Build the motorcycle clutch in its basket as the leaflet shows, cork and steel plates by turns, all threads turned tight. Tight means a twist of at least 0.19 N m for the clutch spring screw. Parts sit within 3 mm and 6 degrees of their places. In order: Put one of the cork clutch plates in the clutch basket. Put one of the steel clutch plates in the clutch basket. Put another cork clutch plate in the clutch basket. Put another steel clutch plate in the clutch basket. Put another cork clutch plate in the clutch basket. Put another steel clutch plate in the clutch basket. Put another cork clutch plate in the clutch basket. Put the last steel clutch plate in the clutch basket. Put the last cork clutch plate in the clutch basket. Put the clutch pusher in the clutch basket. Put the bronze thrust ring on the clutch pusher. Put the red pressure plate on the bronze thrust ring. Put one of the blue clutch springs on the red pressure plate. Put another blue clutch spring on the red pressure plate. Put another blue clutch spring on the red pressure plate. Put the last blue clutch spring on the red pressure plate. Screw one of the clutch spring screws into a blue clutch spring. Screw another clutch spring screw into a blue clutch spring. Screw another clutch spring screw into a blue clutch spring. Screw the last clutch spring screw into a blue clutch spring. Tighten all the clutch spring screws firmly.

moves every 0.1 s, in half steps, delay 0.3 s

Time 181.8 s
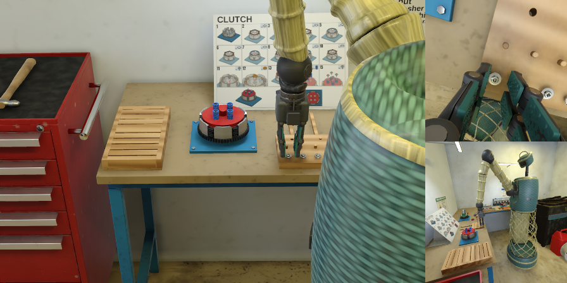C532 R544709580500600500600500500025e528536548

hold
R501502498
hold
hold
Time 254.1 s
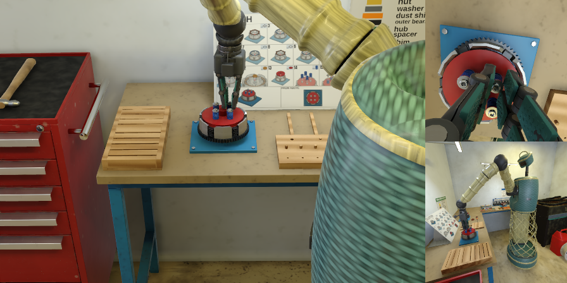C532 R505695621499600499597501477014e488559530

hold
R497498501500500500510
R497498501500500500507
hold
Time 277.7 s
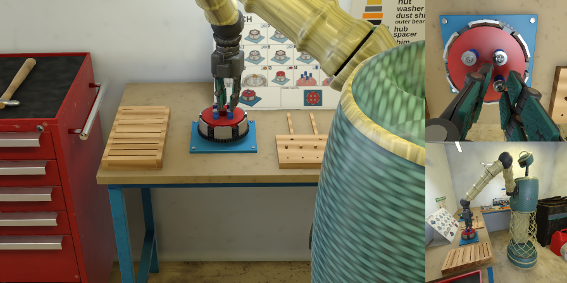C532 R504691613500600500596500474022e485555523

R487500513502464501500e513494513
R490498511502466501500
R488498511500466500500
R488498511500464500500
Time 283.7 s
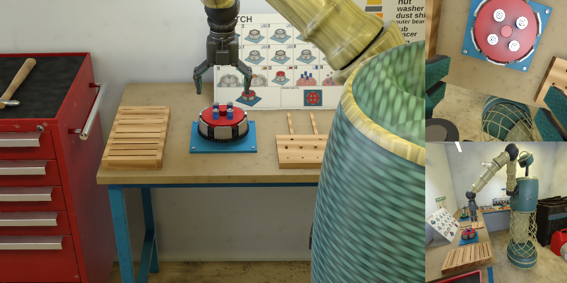C532 R500675598499600500600501499112e489539507

hold
hold
hold
hold
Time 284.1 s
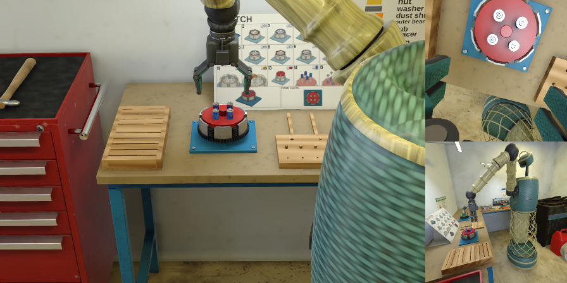C532 R500675598499600500600501499112e488539508

hold
hold
hold
hold
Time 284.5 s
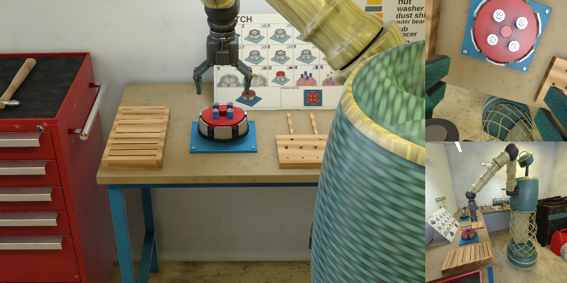C532 R500676599499600500600501499112e488539508

hold
hold
hold
hold
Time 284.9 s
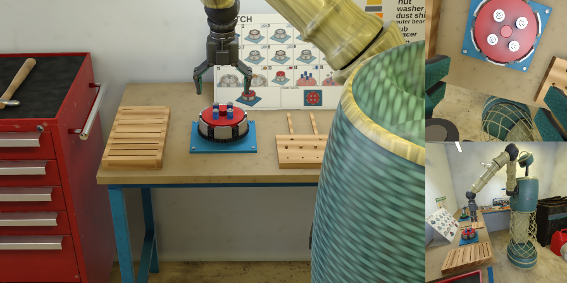C532 R500676599499600500600501499112e488539508

done
